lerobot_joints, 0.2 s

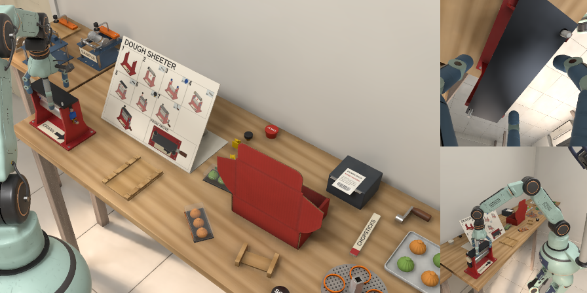R joints 4 27 88 4 56 -139, 534 -26 1010, 2 4 -100, -68 74 2, 115, tips 0 -66 147, 56 32 147, -56 33 147. Torso joints 282. Base. Camera -907 -422 2076, 72 -8 -69, -11 -99 0
{"j1.pos": 4.0, "j2.pos": 26.8, "j3.pos": 88.4, "j4.pos": 3.6, "j5.pos": 56.3, "j6.pos": -138.5, "grip.pos": 81, "thumb_x.pos": 0.0, "thumb_y.pos": -66.1, "thumb_z.pos": 146.6, "index_x.pos": 56.2, "index_y.pos": 32.3, "index_z.pos": 146.9, "middle_x.pos": -56.2, "middle_y.pos": 32.7, "middle_z.pos": 147.3, "t1.pos": 281.8, "forward.pos": 0.0, "left.pos": 0.0, "turn_left.pos": 0.0}

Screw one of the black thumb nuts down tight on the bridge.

{"j1.pos": 4.1, "j2.pos": 25.3, "j3.pos": 87.0, "j4.pos": 3.5, "j5.pos": 59.2, "j6.pos": -138.5, "grip.pos": 81, "thumb_x.pos": 0.0, "thumb_y.pos": -65.9, "thumb_z.pos": 146.7, "index_x.pos": 56.8, "index_y.pos": 32.4, "index_z.pos": 146.7, "middle_x.pos": -56.7, "middle_y.pos": 32.8, "middle_z.pos": 147.0, "t1.pos": 281.8, "forward.pos": 0.1, "left.pos": 0.0, "turn_left.pos": 0.0}
